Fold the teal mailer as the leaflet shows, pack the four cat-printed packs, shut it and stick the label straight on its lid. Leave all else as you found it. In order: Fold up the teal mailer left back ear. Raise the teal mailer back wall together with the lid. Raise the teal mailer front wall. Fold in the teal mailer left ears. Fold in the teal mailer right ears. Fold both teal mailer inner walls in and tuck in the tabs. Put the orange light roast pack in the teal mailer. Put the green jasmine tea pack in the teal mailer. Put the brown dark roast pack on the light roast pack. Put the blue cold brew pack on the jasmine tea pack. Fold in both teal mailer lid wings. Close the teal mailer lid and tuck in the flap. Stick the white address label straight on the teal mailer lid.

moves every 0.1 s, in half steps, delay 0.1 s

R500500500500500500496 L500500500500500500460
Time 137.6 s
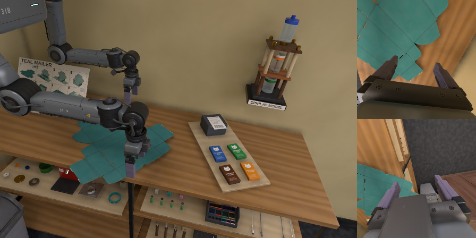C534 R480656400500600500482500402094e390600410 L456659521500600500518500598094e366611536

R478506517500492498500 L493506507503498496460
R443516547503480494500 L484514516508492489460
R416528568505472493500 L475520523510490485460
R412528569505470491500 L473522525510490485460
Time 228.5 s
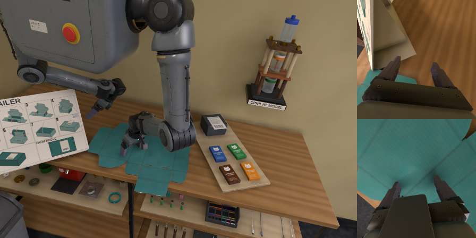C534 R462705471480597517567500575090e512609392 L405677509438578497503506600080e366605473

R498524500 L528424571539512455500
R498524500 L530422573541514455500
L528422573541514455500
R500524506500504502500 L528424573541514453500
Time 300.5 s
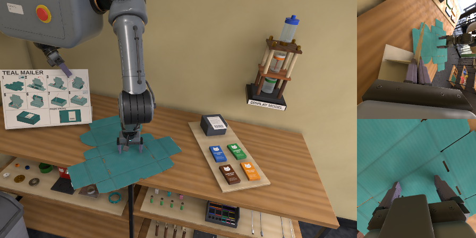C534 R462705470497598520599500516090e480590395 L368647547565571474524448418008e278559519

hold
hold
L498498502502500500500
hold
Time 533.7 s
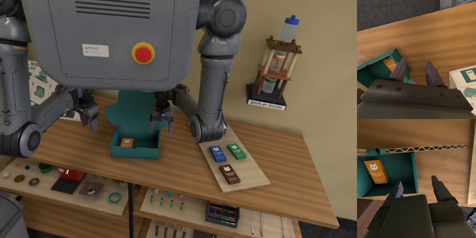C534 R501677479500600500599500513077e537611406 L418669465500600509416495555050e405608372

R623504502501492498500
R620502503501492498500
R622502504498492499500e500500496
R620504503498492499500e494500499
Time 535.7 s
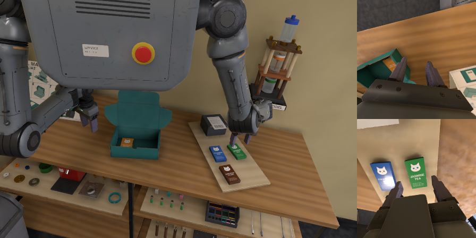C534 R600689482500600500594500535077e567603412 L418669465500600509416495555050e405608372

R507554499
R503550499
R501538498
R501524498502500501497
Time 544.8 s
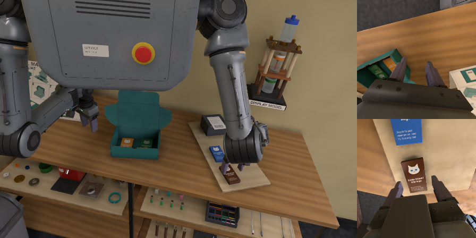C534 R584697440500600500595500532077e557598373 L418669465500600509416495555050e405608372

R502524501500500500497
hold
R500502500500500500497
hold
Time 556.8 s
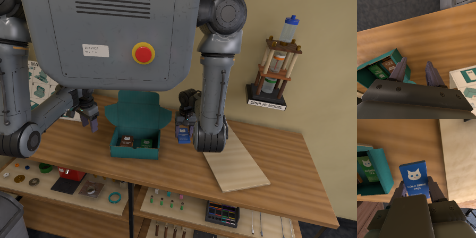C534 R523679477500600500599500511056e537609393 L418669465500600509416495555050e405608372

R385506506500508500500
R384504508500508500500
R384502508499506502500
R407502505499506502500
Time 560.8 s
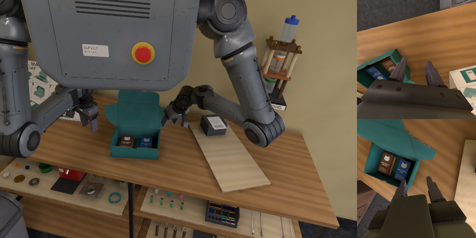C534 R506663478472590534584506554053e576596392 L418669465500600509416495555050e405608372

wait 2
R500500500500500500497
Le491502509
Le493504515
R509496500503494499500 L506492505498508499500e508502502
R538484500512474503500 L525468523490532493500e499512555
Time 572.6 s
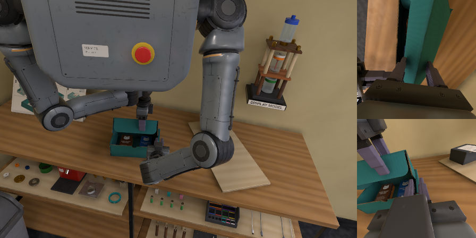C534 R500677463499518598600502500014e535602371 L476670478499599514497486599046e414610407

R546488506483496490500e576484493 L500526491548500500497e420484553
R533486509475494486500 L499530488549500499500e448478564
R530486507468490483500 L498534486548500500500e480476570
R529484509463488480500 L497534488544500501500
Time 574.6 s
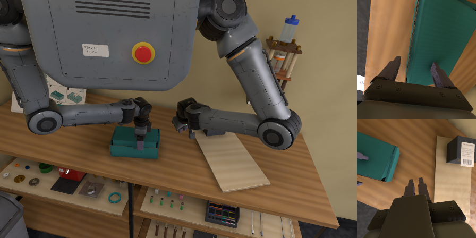C534 R522664470499587550585475546014e582589382 L476685465499599513497487599080e407610402

L501518494492500498500
L501514494
L500510496
L498498499
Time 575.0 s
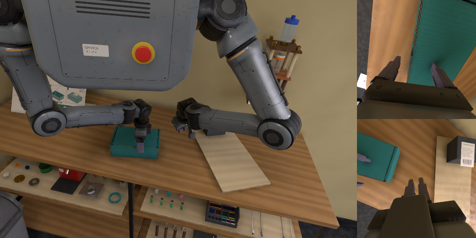C534 R522664470499587550585475546014e582589382 L476688464500600509497491600080e411611401

L500480500
L499454502
L501430503
L500442500
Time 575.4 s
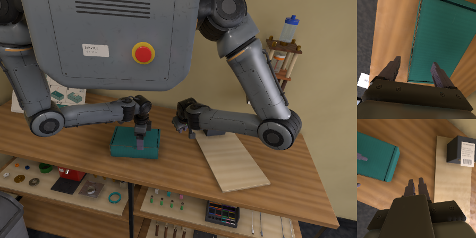C534 R522664470499587550585475546014e582589382 L476681464500600509497491600080e409611400

L500474500
hold
hold
hold
R507500503501498498510
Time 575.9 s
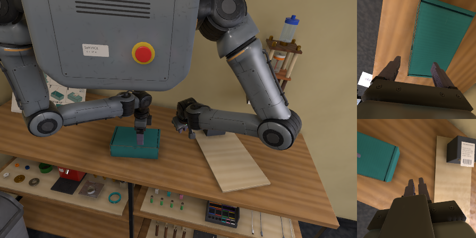C534 R522664470499587550585475546014e582589382 L476676464500600509497491600080e408611400

R544502514510486487500
R585502526522474477500
R605502531526468472500
R606502534527468471500e562444529
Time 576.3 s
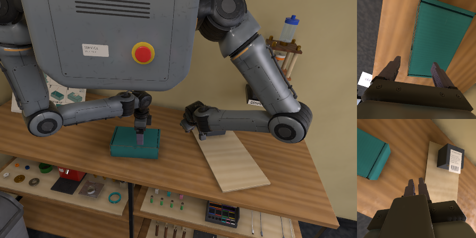C534 R535664474501581559575460553014e588583384 L476676464500600509497491600080e408611400

R602504532530468470500e553448529
R602504532530466470500e543454527
R602504532531464470500
R603502535533464471500
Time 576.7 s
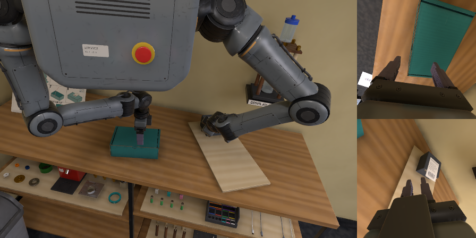C534 R558665482500565576548433557024e600572390 L476676464500600509497491600080e408611400

R597508534535462472500
R587516536536462470500
R565532537538462471500
R540546536537464473500
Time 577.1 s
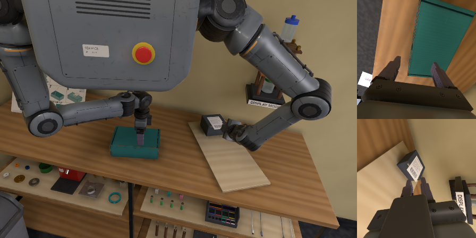C534 R578668490488543589515412545024e602570394 L476676464500600509497491600080e408611400

R517550530528470478500
R502546523519478482500
R500530513511488490500
hold
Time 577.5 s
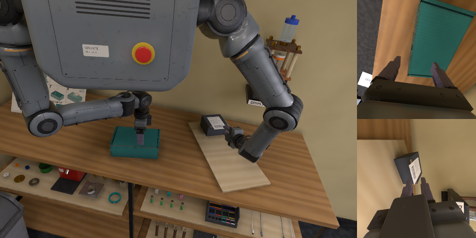C534 R581678496474528592493404527024e591586401 L476676464500600509497491600080e408611400

hold
hold
R500500500
hold
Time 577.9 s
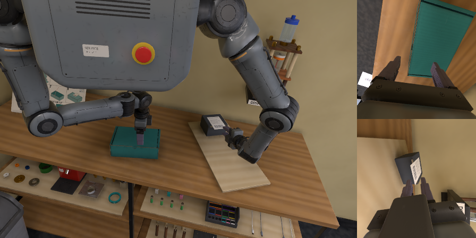C534 R582679496474527592493404526024e589588402 L476676464500600509497491600080e408611400

R498508508502500501500
R494526526508500502500
R487534542512500503497
R482524553
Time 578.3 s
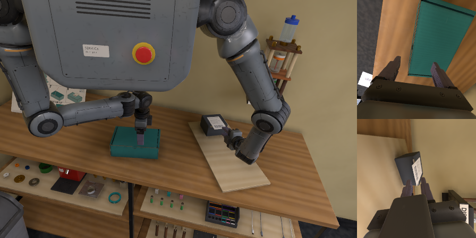C534 R580683501473522594494402521024e580596407 L476676464500600509497491600080e408611400

R488512550502502501500
R496504533
R495502515500500500500
hold
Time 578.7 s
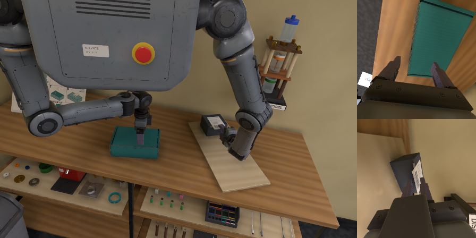C534 R578685509474521594495402520021e575599413 L476676464500600509497491600080e408611400

hold
R502500501500500500479
R500500500
hold
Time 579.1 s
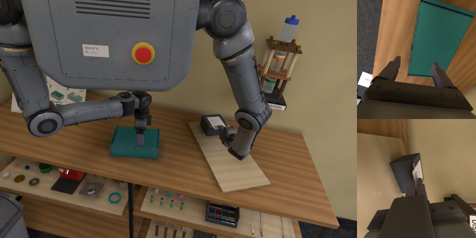C534 R578685509473521594495402520002e575599414 L476676464500600509497491600080e408611400

hold
hold
R501502498
R501492498
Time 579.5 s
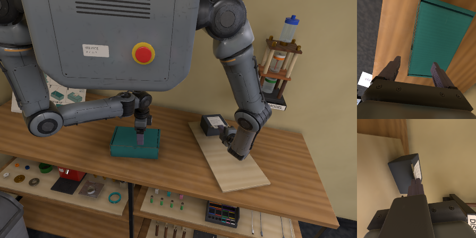C534 R578684509473519594495402518000e574599414 L476676464500600509497491600080e408611400

R501476498
R503464499498500499500
R503454495
R497448488
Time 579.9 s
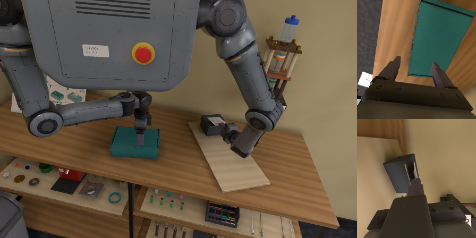C534 R578678509474521594495402520000e581595410 L476676464500600509497491600080e408611400

R464462479501500498500
R421482470
R398494463501500498500
R400496464501502498500
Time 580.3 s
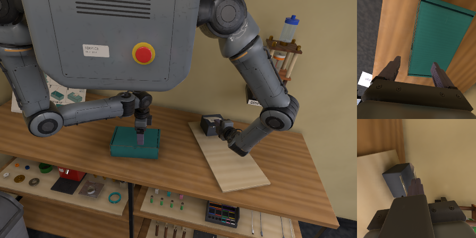C534 R567671503474521594494402520000e589588403 L476676464500600509497491600080e408611400

R403496466501502498500
R402498465501502498500
R400498464501504498500
R402498465501504498500e466522482
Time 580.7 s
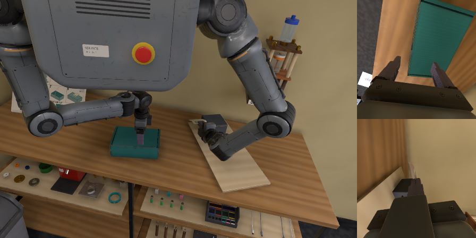C534 R545670495476521595492402520000e586590397 L476676464500600509497491600080e408611400

R401500462500504500500e459526483
R402502465500506500500
R400504464500508500500
R400504464502508501500 L496498503500500500460
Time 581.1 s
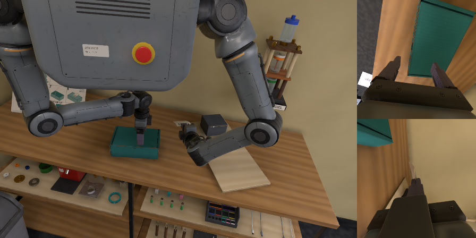C534 R523670487481521596493402520000e576596392 L476676464500600509497491600080e408611400

R402504463501510503500 L478494527501500494460
R402504465499510502500 L456490557503500488460
R399506466499510502500 L442490568504500486460
R402508465501512503500 L441490570505500485460
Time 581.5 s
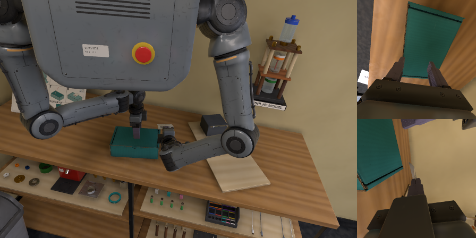C534 R501671479488521597495402521000e559603386 L469674472506599510496490599053e409611398

R402508463501514503500 L443488570505500485460
R403508466501512503500 L444488569505500485460
R420506474499508502500 L453490558503500488500
R443504480499506502500 L466494539502500492500
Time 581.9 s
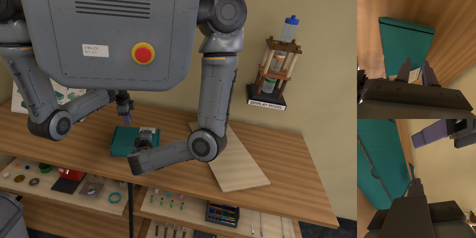C534 R479673471496520598499402520000e534607382 L457672487517598513495487599025e417611395

R471502486 L484498521503500495500
hold
L500500500
R502502501
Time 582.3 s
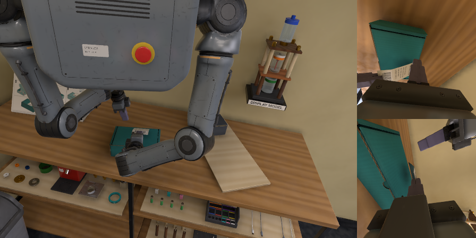C534 R474673469498521598500402521000e525606382 L454671491521597514495486599000e421610396

hold
hold
Re506504511
Re508506521
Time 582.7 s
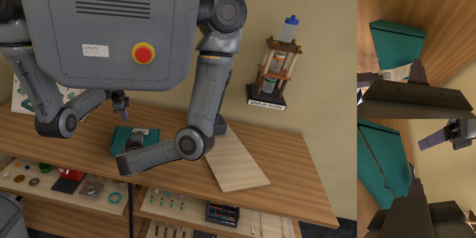C534 R474673469498521598500402521000e525606382 L453671491520597514495486599000e421610396

Re508506521
R499504502 L517504501
R497512501500498500500 L538510504
R497514501 L552514507
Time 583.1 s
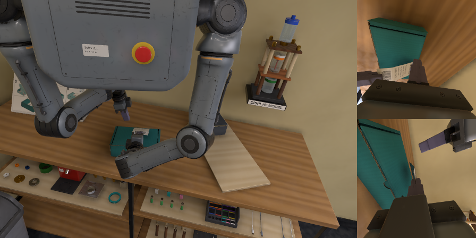C534 R474674469497521598500402521000e526607386 L456672491520597514495486599000e421610396

R499516502 L554514507
R498520499 L553516505
R498522499 L550518506
R500524500 L544528505
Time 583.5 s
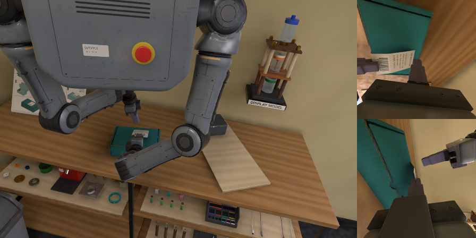C534 R473678469497520598500402520000e523608387 L468676493520597514495486599000e421610402

R500522500 L533538504
R499522497 L519538502
R500520496 L507532499e508498506
R500512496 L501526498e507498503
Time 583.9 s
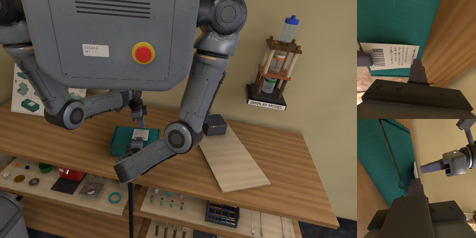C534 R473683469497521598500402521000e517607389 L474683494520597514495486599000e423609407

R501504498498500499512 L500524500e503498504
R500500500 L497516501
R500496500 L499508502
R502494492
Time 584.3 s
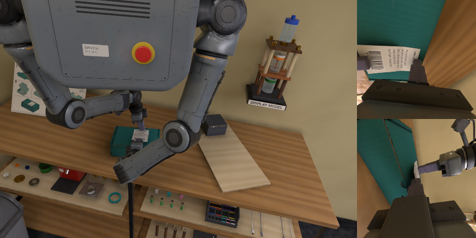C534 R473684468497521598499402521000e516607390 L474687494520597514495487599000e424609408

R502496481
R501496465496500500500
R500494458491500500488
R506484478487502500500
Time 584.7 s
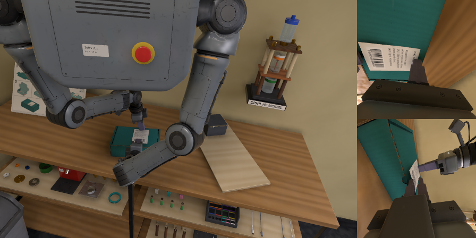C534 R473683463497524597500403524012e518607387 L474687494520597514495487599000e424608408

R507472512485502500500
R503482550480500500500
R499504577478498499500
R500520586482500500500
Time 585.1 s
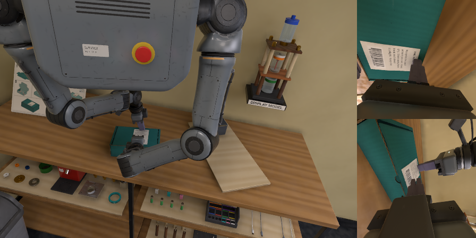C534 R474680471498538592499408538000e530608386 L474687494520597514495487599000e424609408

R499528577485500500500
R499528550489500499500
R500524520
R500518487
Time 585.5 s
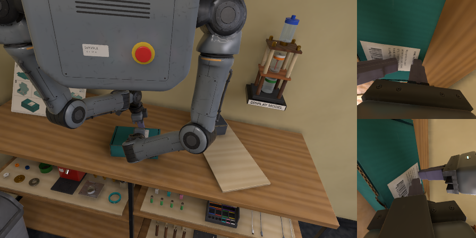C534 R474685482498545589499411545000e529609393 L474687494520597514495487599000e424609408

R501508465
R501508445
R502508439
R502508439
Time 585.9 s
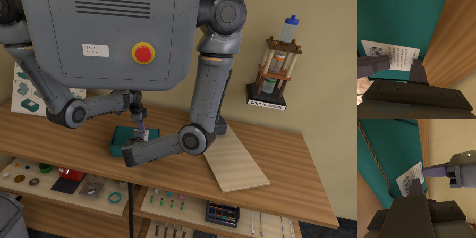C534 R474686476498544590499410544000e528609391 L474687494520597514495487599000e424608408

R502510435 L498506499
R501510454 L499506484
R501510483 L500504462
R503510499 L500506447
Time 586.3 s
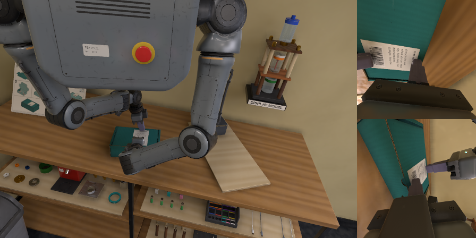C534 R474687468498544590499410544000e528607386 L474687492520597515495486599000e423609407

L500506443
R503496495 L501496456
R503478484497500501540 L499480473497500501540
R519460465494500499540 L485462489500500500540
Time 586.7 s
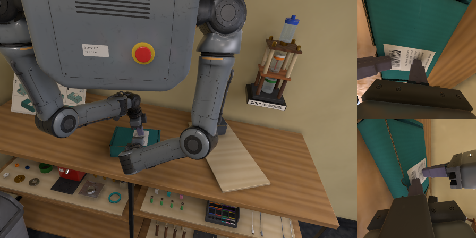C534 R474686467498545589499411545000e529607385 L474686482520597515495486599000e420610398

R542450449489500499540 L461456493500500500540
R554448437487500500540 L449454492500500500540
R556450436487500500540 L449454492500500500540
R546458449488500501540 L448456493500500500540
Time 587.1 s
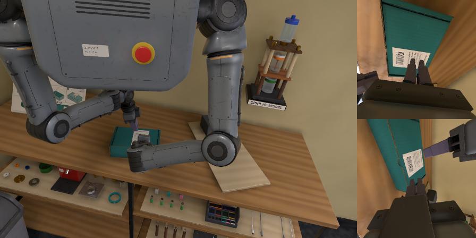C534 R484675455498553585499415553014e543603376 L466676480520597515495486599018e417611392

R533470462491500500538 L447456495498500499535
R520482481 L453460496
L462468496
L475480497
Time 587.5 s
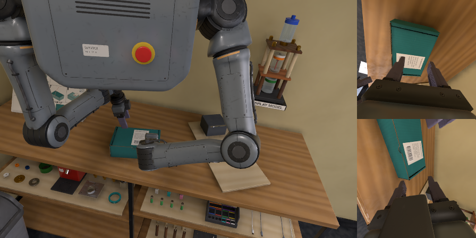C534 R490669448498557582499418557060e554598370 L455667479521597514495487599060e419610385

L489492499
R500500500
hold
hold
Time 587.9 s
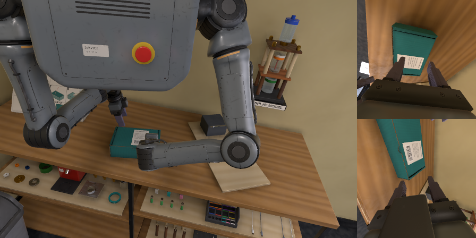C534 R490669448498557582499418557060e554598370 L453665479521597514495487599060e420610383

hold
hold
hold
hold
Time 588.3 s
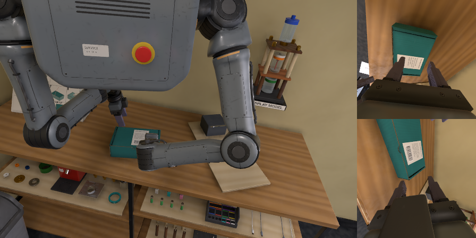C534 R490669448498557582499418557060e554598370 L453665479521597514495487599060e420610383

hold
hold
hold
hold
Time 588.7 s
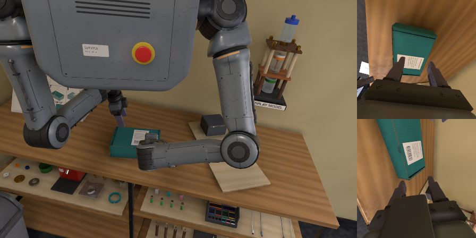C534 R490669448498557582499418557060e554598370 L453665479521597514495487599060e420610383

done
